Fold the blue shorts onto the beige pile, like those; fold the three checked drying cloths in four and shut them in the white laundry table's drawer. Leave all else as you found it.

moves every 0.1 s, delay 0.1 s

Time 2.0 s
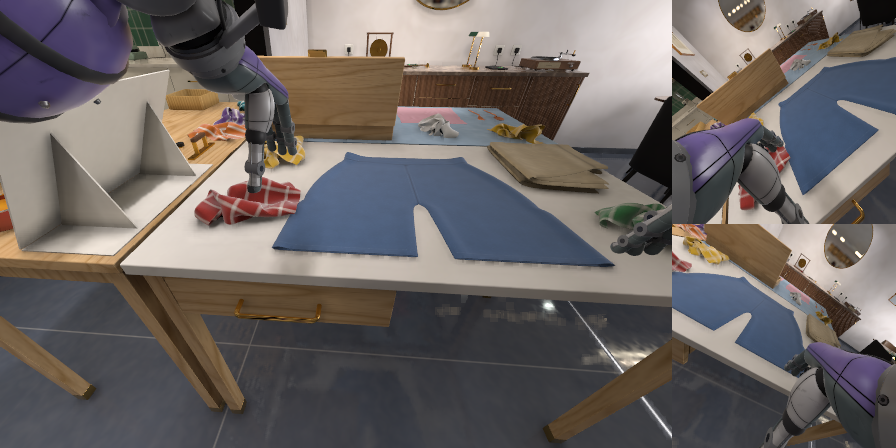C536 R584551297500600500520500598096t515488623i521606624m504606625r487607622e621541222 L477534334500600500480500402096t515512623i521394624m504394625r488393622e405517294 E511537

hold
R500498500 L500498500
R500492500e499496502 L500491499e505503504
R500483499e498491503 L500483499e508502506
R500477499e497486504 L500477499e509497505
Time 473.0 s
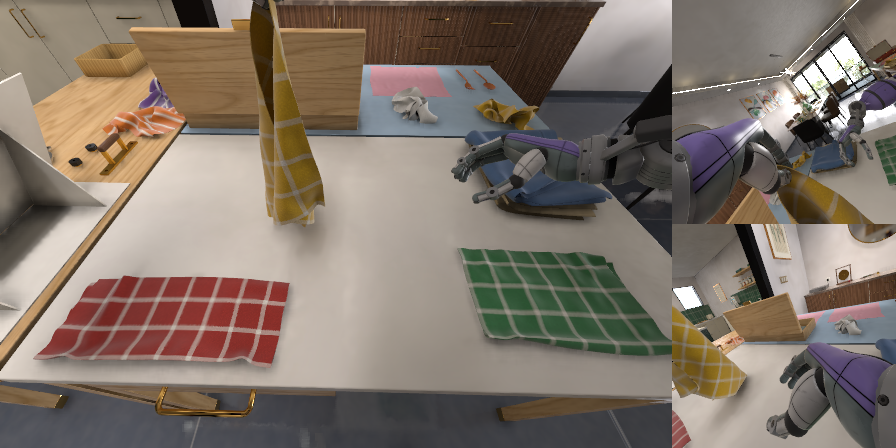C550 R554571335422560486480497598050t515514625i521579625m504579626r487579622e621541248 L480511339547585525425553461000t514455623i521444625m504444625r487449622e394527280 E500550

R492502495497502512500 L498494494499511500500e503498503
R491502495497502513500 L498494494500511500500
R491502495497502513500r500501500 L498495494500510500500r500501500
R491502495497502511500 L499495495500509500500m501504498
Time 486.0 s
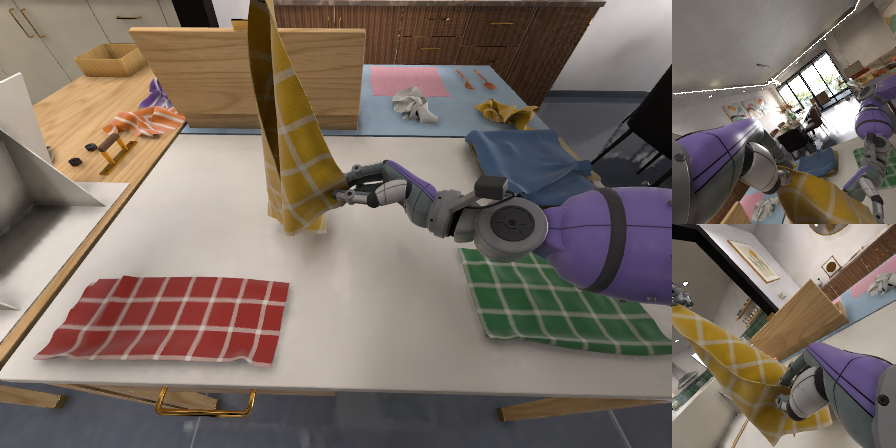C550 R501566324402519494494500600000t516543622i522556624m504556624r487553622e612539267 L481509334549586516421552468000t514456623i521445626m504445624r487450622e395526281 E500550

R531493503500500498500 L505506499498491500500
R532494504500500498500 L505507499498491500500
R530492504 L506508500498492499500
R531493504500500499500 L506509500498492499500
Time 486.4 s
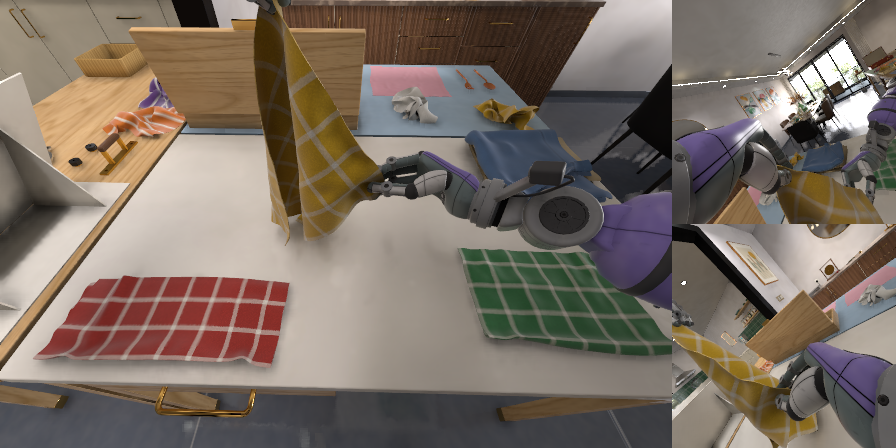C549 R514563325403521494494500600000t516543622i522556624m504556624r487553622e618544255 L483512334547586520425551457000t514456623i521445626m504445624r487450622e393526279 E500550

R531489505501500498500 L507510500498493499500
R529488506 L507509499499493499500e498496497
R529489506500500498500 L507510499499492499500
R529488506500500498500 L507510499498492499500
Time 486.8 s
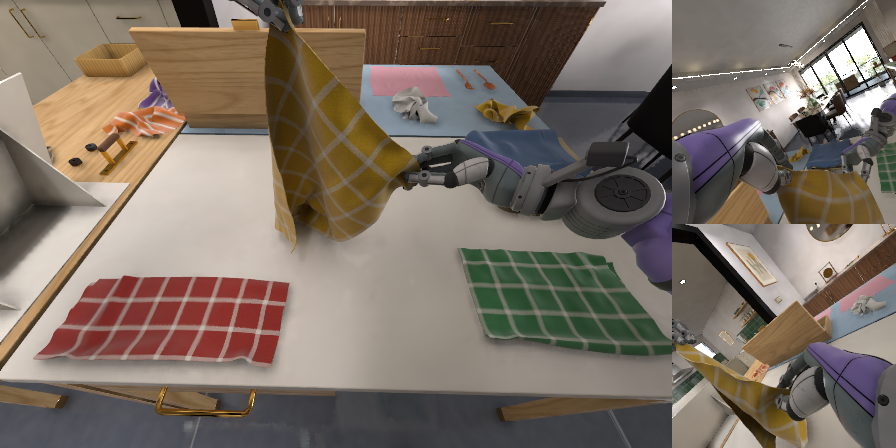C550 R527560327403524494494500600000t516543622i522556624m504556624r487553622e620546246 L486516334546586523431551448000t514456623i521445626m504445624r487450622e392526278 E500550

R528486506500500497500 L506509500498491499500
R525482507501500496500 L505506500498490499500
R522478507501500494500 L503503499498489499500
R518475507503500492500 L502500499497489499500
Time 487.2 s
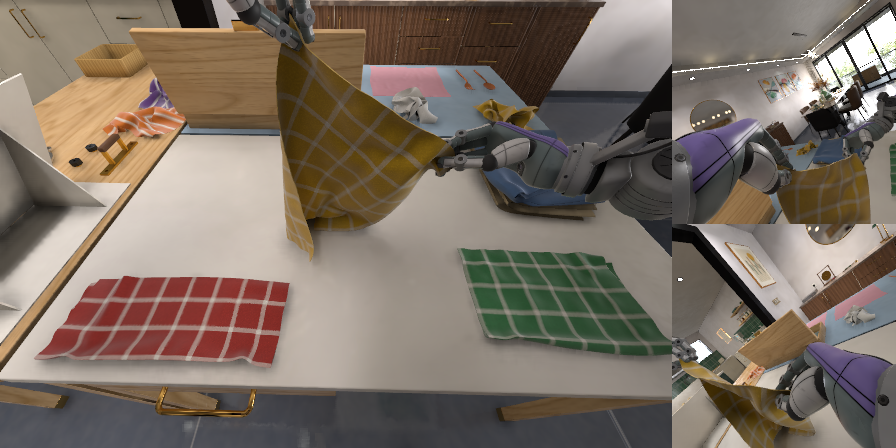C550 R539555330404528494494500600000t516543622i522557624m504556624r487553622e622541243 L488520334544586526439550438000t514456623i521445626m504445624r487450622e392525278 E500550

R513475506505500489500 L501498499497489498500
R510476505506501488500 L500496500498491499500
R507478504507501488500 L500496500499492499500
R505479503507501488500 L500495500499493499500
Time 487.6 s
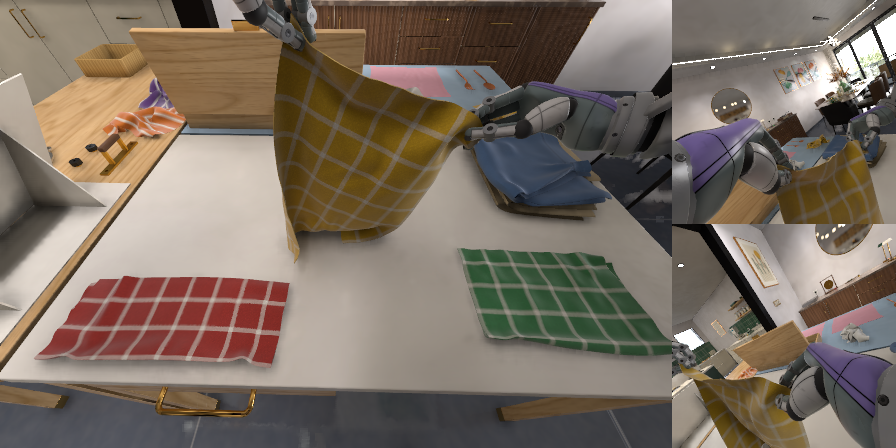C550 R545545332409542496494495600000t516543622i522557624m504556624r487553622e623536243 L488519334542586530450549428000t514456623i521445626m504445624r487450622e393523279 E500550

R504480502507501488500 L500495500498493499500
R503480502507502488500i499491497 L500495499498494499500
R503481501507502489500 L500496499499494499500
R502481500507502489500 L500496500499494499500
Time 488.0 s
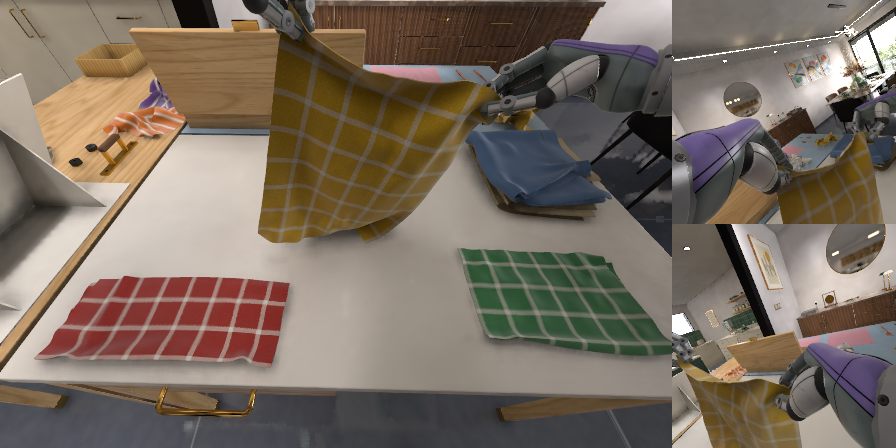C550 R547537334418557503494486599000t516543622i522557624m504556624r487553622e623534244 L488517334540586532459548423000t514456623i521445625m504445624r487450622e394521280 E500550

R501481500507502488500 L501496500499493499500
R500481500506502488500e499493507 L501496500499493499500
R500481500506503488500 L500496500499493499500e503491503
R500481499507503488500 L500496499498493499500
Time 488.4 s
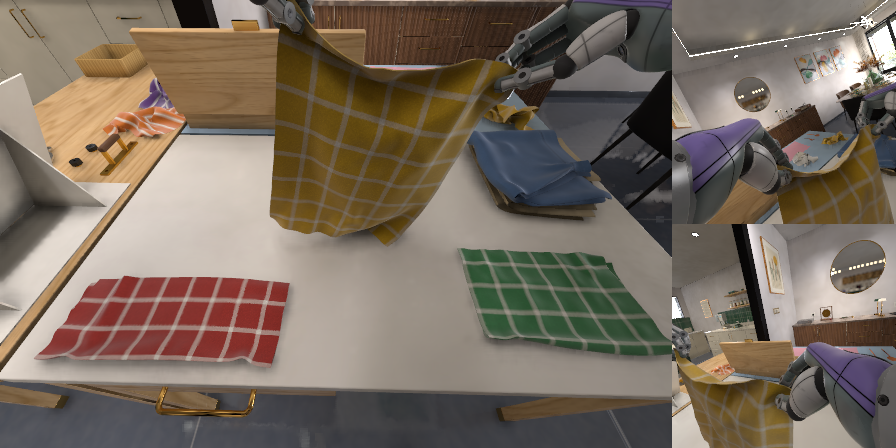C549 R548530334429569511494478597000t516543622i521557624m504555624r487553622e622531246 L488515334538586534467547418000t514456623i521445626m504445624r487450622e396519281 E500550

R500483498507503488500 L500496499499493500500
R500483499506504488500 L500498500499493500500
R500483499506504488500 L500496500499494499500
R499483499506504488500 L500496500499494499500
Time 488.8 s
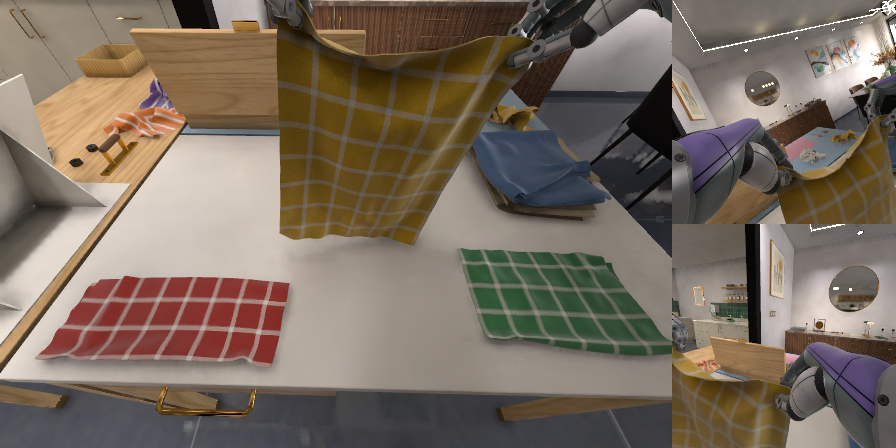C549 R549523334442579521494470595000t516543622i521557624m504555624r487553622e621529250 L488514334535586536476546415000t514456623i521445625m504445624r487450622e397517283 E500550

R499484499506504489500 L500496500499494499500
R499485499506505489500 L500497500499493499500
R499486499506505489500 L500497500499494499500
R498487499505504489500 L500497499499495500500
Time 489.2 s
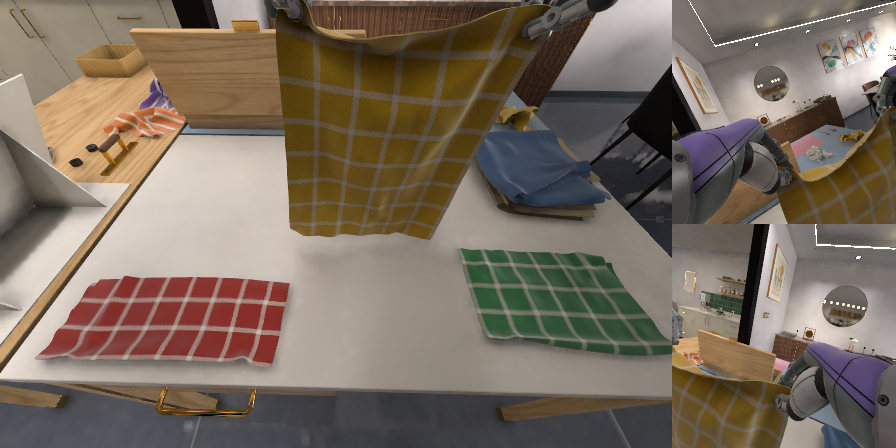C550 R549517334457585532495463593000t516543622i521557624m504555624r487553622e619527255 L488513334534586538484545412000t514456623i521445625m504445624r487450622e400515284 E500550

R498489499504504491500 L499497500499495500500
R499492499503503493500 L499498500499496500500
R500495499503502495500 L500499500
R500497500 L501499499500499500500
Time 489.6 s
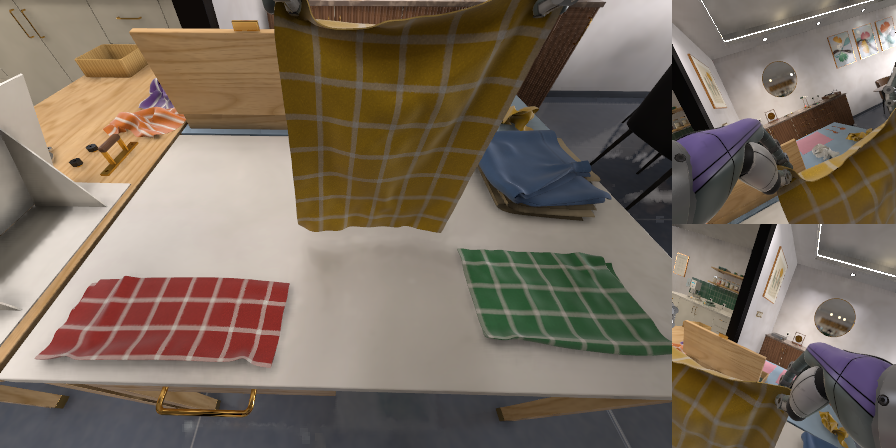C550 R549512334471587539495457590000t516543622i521557624m504555624r487553622e617525260 L488512334532586539491544411000t514456623i521445626m504445624r487450622e402513285 E500550

hold
L500500500
hold
hold
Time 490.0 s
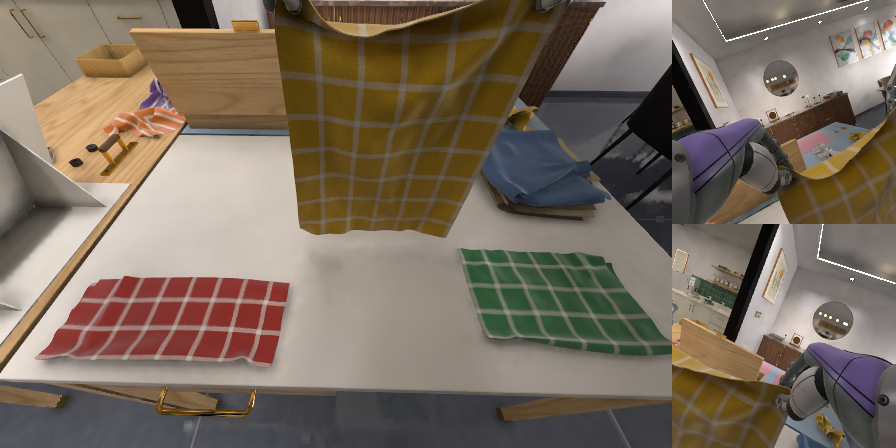C550 R549511334473587541494456590000t516543622i521557624m504555624r487553622e617525261 L488511334531586539491544411000t514456623i521445625m504445624r487450622e402512286 E500550

hold
hold
hold
hold
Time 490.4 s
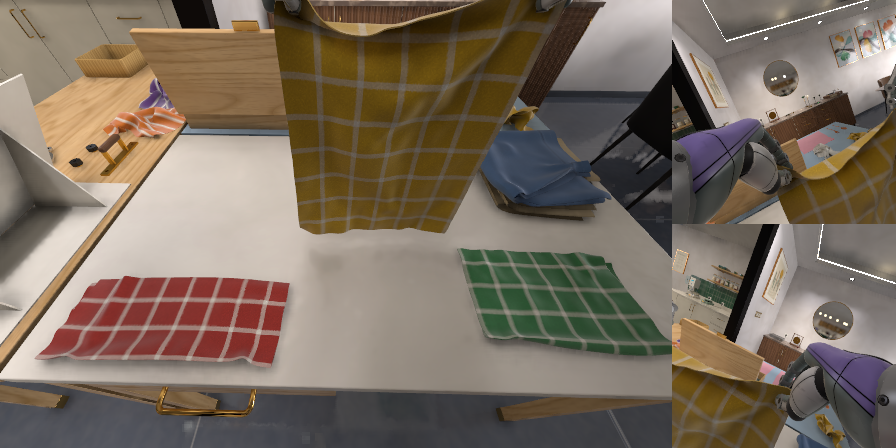C550 R549511334473587541494456590000t516543622i521557624m504555624r487553622e617525261 L488511334531586539491544411000t514456623i521445625m504445624r487450622e402512285 E500550

hold
hold
hold
hold
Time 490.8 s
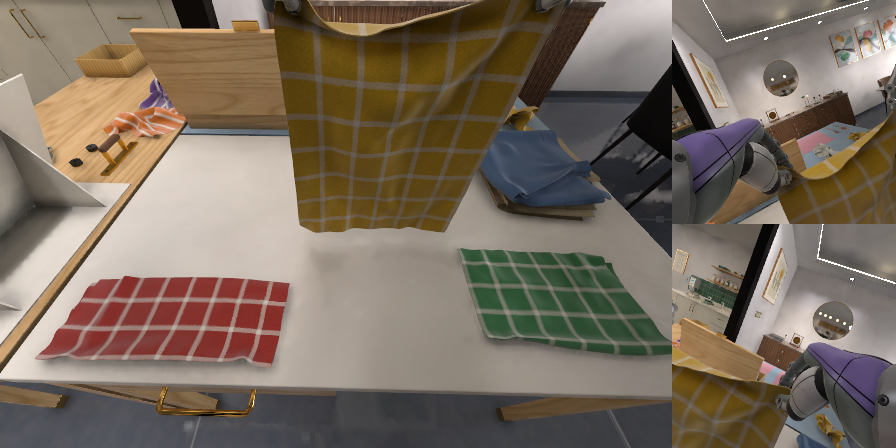C550 R549511334473587541494456590000t516543622i521557624m504555624r487553622e617525261 L488511334531586539491544411000t514456623i521445625m504445624r487450622e402512285 E500550

hold
hold
hold
B499500500
B493500500
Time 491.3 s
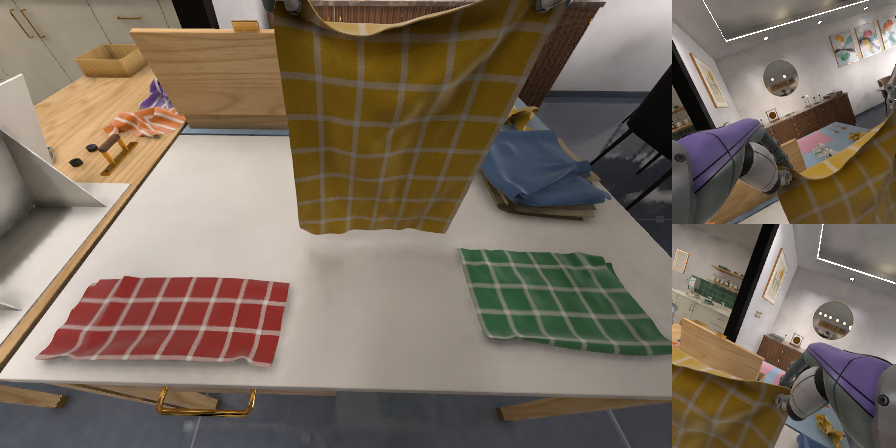C550 R549511334473587541494456590000t516543622i521557624m504555624r487553622e617525261 L488511334531586539491544411000t514456623i521445625m504445624r487450622e402512285 E500550

B480500499
B464500499
B451499499
B443499499
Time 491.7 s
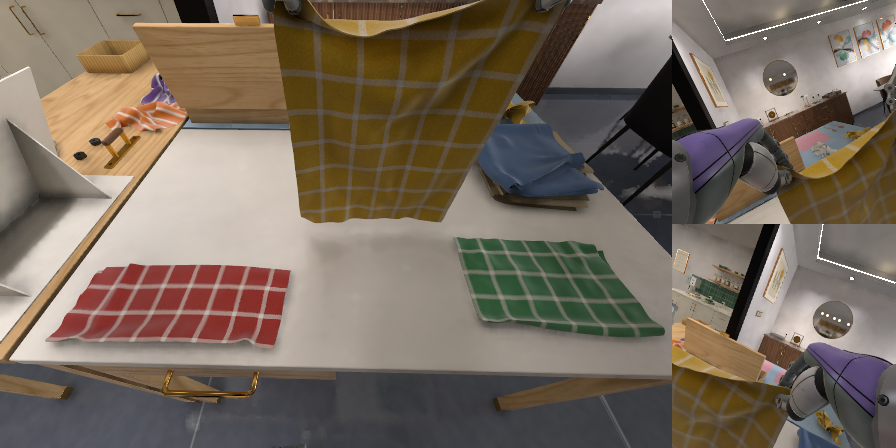C550 R549512334473587540494457590000t516543622i521557624m504555624r487553622e617524263 L488512334531587539491543410000t514456623i521445625m504445624r487450622e402512287 E500550

B439499498
B440499498
R499500499 B446499498
B457499499
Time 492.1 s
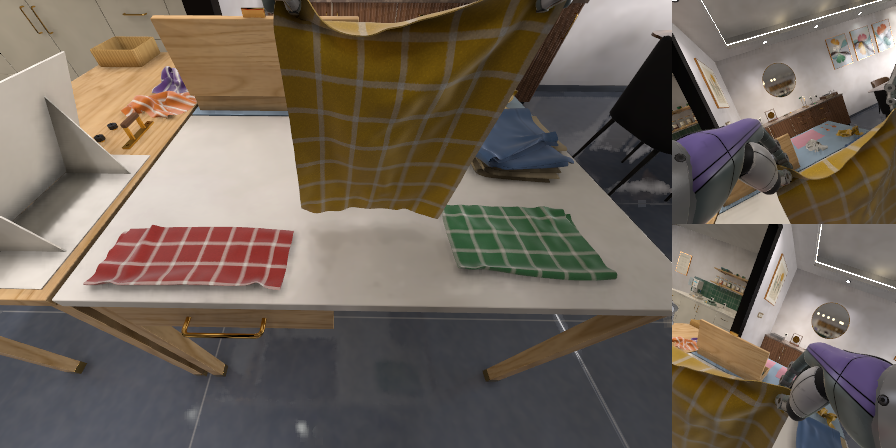C549 R549511334473587541494456590000t516543622i521557624m504555624r487553622e617525264 L488511334531586540491544411000t514456623i521445625m504445624r487450622e402512289 E500550

B470499499
B485499500
hold
hold
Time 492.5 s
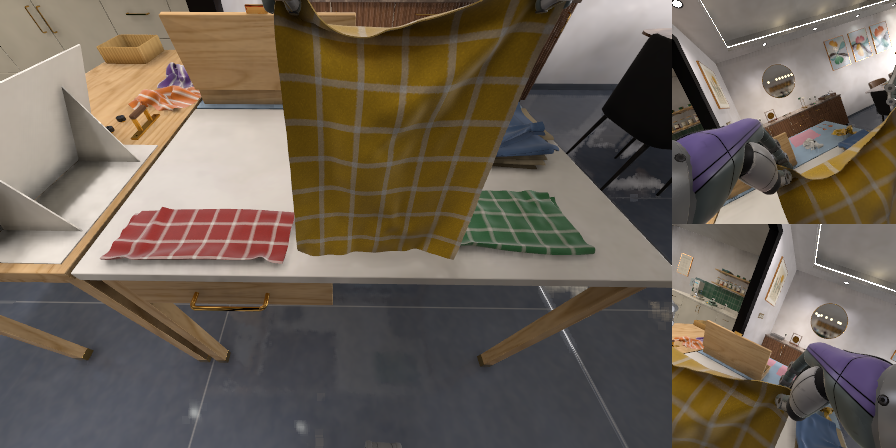C549 R549511334473587541494456590000t516543622i521557624m504555624r487553622e617525262 L488511334531586540492544411000t514456623i521445625m504445624r487450622e402512286 E500550

hold
hold
hold
hold
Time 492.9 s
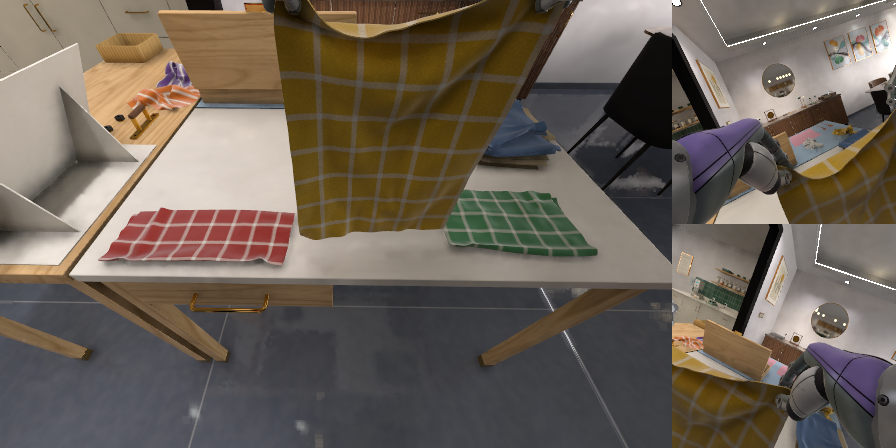C549 R549511334473587541494456590000t516543622i521557624m504555624r487553622e617525261 L488511334531586539491544411000t514456623i521445625m504445624r487450622e402512286 E500550

hold
hold
hold
hold
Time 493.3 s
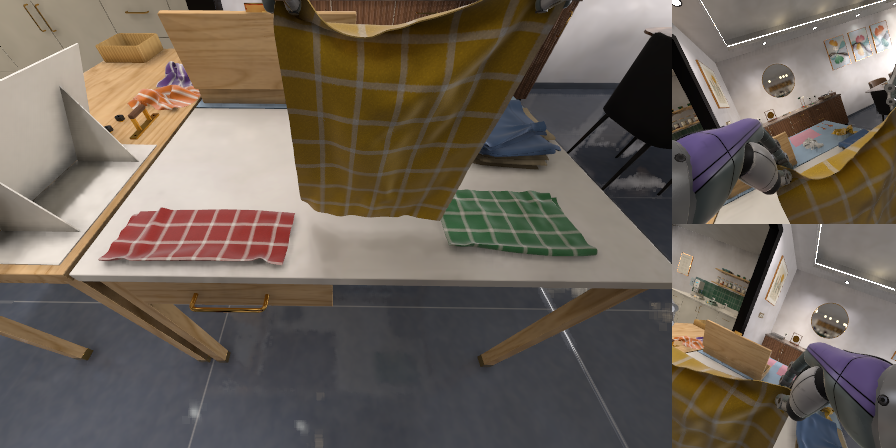C550 R549511334473587541494456590000t516543622i521557624m504555624r487553622e617525261 L488511334531586539491544411000t514456623i521445625m504445624r487450622e402512285 E500550

hold
hold
hold
hold
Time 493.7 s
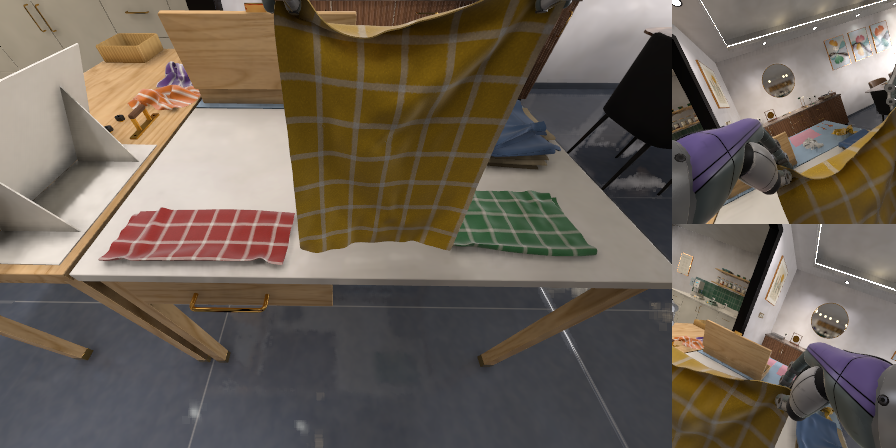C550 R549511334473587541494456590000t516543622i521557624m504555624r487553622e617525261 L488511334531586539491544411000t514456623i521445625m504445624r487450622e402512285 E500550

hold
hold
hold
hold
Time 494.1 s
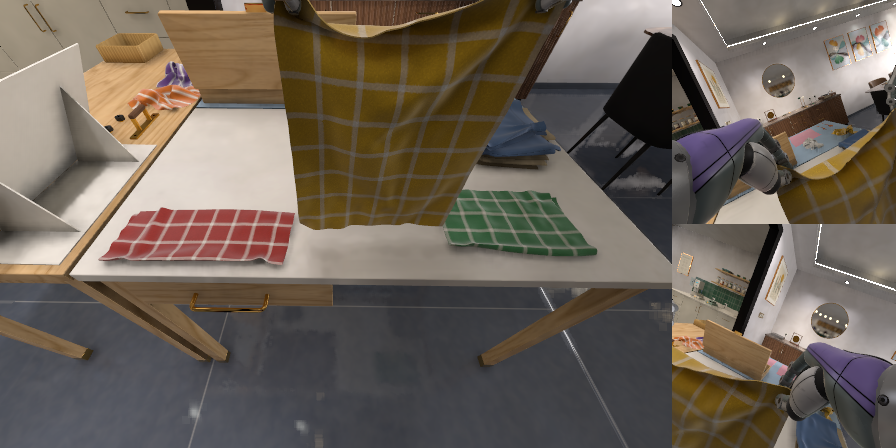C550 R549511334473587541494456590000t516543622i521557624m504555624r487553622e617525261 L488511334531586539491544411000t514456623i521445625m504445624r487450622e402512285 E500550

hold
hold
hold
hold
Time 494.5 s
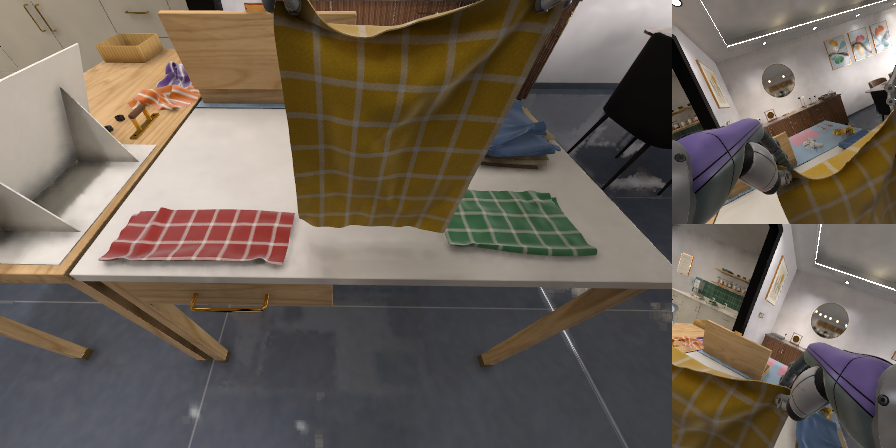C550 R549511334473587541494456590000t516543622i521557624m504555624r487553622e617525261 L488511334531586539491544411000t514456623i521445625m504445624r487450622e402512285 E500550

hold
hold
hold
hold
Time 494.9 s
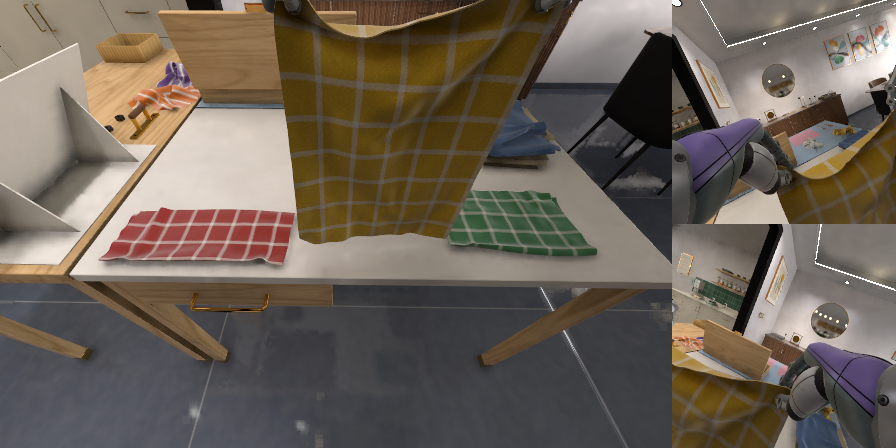C550 R549511334473587541494456590000t516543622i521557624m504555624r487553622e617525261 L488511334531586539491544411000t514456623i521445625m504445624r487450622e402512285 E500550

hold
hold
hold
hold
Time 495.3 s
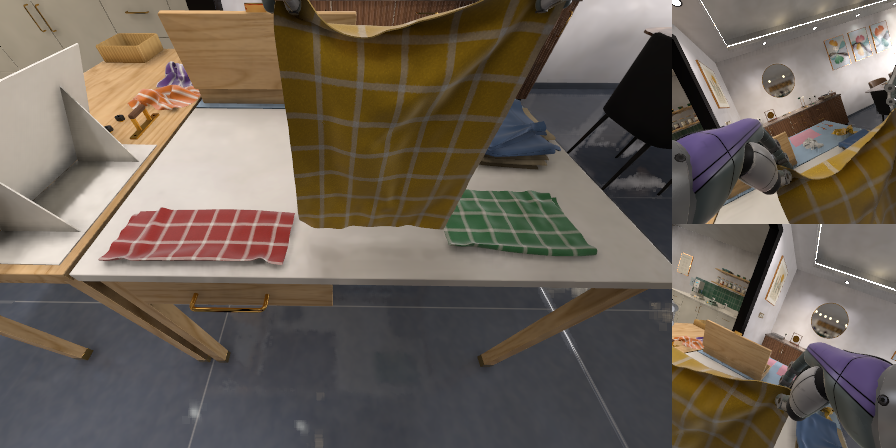C550 R549511334473587541494456590000t516543622i521557624m504555624r487553622e617525261 L488511334531586539491544411000t514456623i521445625m504445624r487450622e402512285 E500550

hold
hold
hold
hold
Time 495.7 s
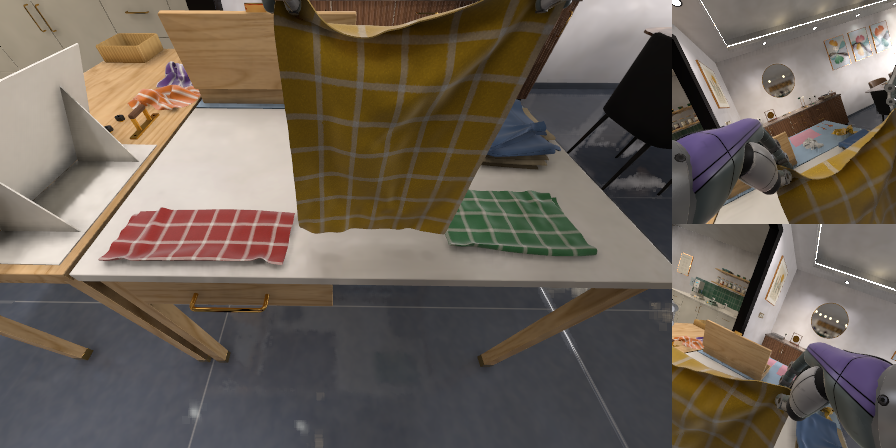C550 R549511334473587541494456590000t516543622i521557624m504555624r487553622e617525261 L488511334531586539491544411000t514456623i521445625m504445624r487450622e402512285 E500550

hold
hold
hold
hold
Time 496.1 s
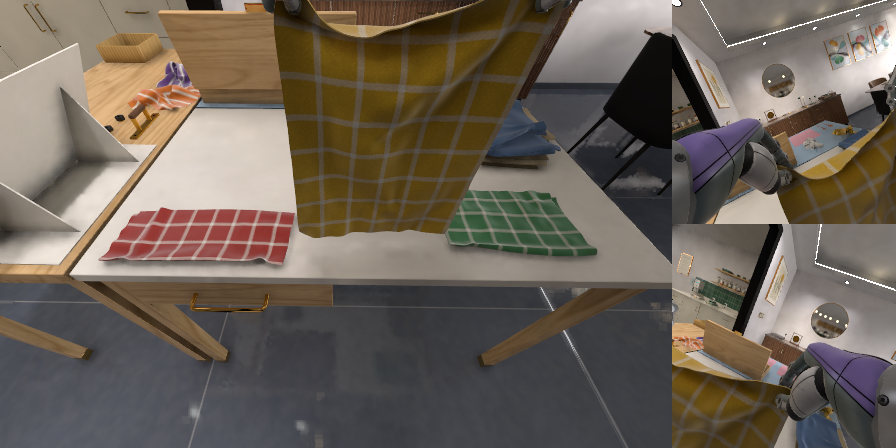C550 R549511334473587541494456590000t516543622i521557624m504555624r487553622e617525261 L488511334531586539491544411000t514456623i521445625m504445624r487450622e402512285 E500550

hold
hold
hold
hold
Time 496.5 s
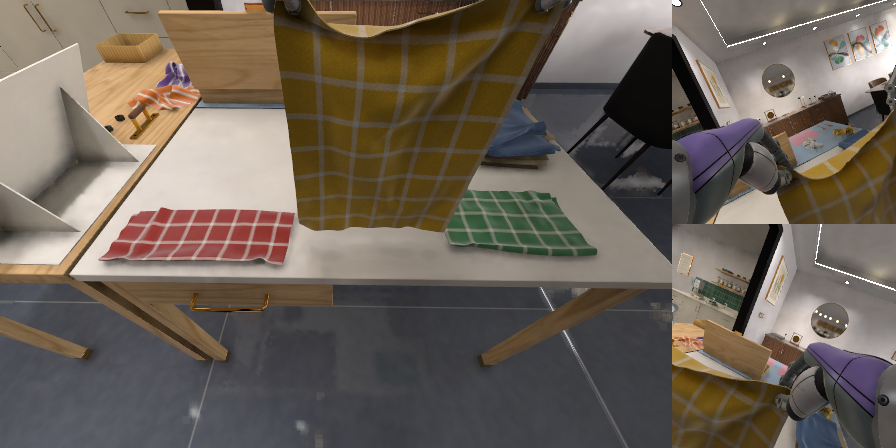C550 R549511334473587541494456590000t516543622i521557624m504555624r487553622e617525261 L488511334531586539491544411000t514456623i521445625m504445624r487450622e402512285 E500550

hold
hold
hold
R500501497499500500500 L500501497499499501500
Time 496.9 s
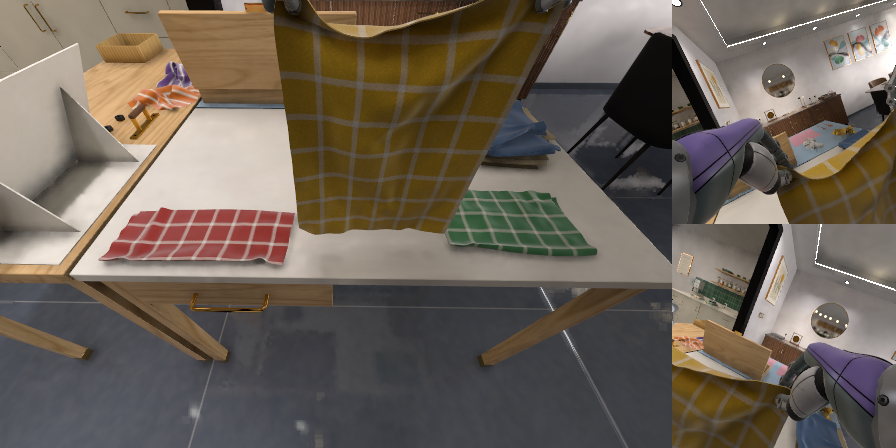C550 R549511334473587541494456590000t516543622i521557624m504555624r487553622e617525261 L488511334531586539491544411000t514456623i521445625m504445624r487450622e402512285 E500550

R500503493498500499500 L499503493498499501500
R500505489497501499500 L498505489497498502500
R499507487496501499500 L497507486497497503500
R499510484495501498500 L497509483495496504500
